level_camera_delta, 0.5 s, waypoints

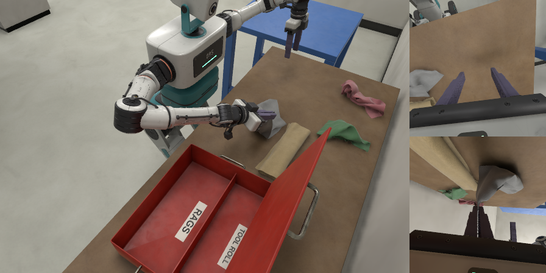R 262 767 761, 77 46 45, -50 0 86, 3. L 417 745 1165, 7 100 -5, 64 0 77, 70. Base. Camera 904, 0 76 65, 100 -1 0

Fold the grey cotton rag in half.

R485536459500500500498 L500500500500500500500 B500500500
